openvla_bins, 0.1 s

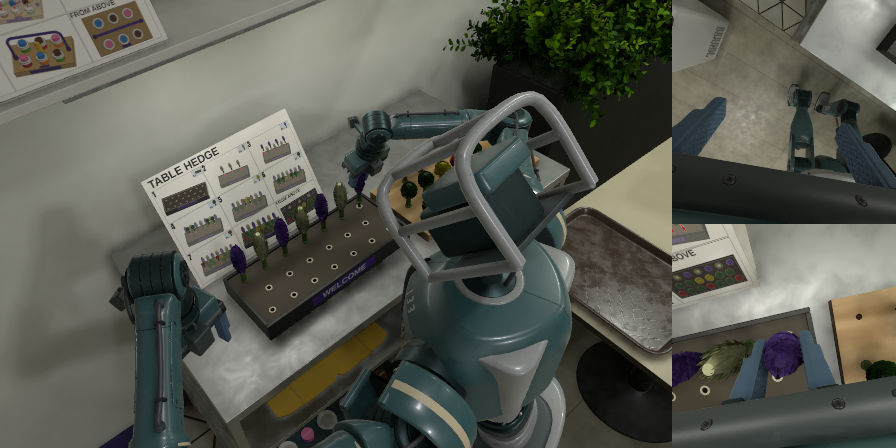R 57 -115 1378, -16 48 86, 76 -49 42, 30. L -210 212 815, 6 70 71, 53 -62 57, 110. Base. Camera 1897, -6 -70 -71

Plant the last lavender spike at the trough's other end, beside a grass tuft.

128 128 128 128 128 128 3 128 128 128 128 128 128 255 128 128 128
